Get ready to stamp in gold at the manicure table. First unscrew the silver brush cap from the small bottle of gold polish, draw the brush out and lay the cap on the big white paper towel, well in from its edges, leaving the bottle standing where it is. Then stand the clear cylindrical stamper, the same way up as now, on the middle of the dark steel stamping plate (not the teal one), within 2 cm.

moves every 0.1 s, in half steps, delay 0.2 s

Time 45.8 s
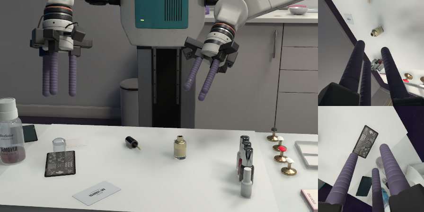C518 R438569473500593464500464407053e381503576 L518574492461570441539571559040e627504575

hold
hold
hold
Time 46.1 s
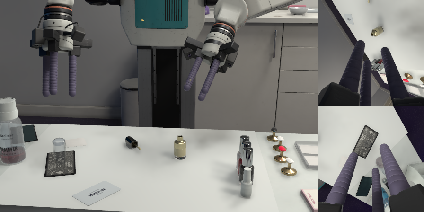C518 R438569473500593464500464407053e381503576 L518574492461570441539571559040e627504575

done
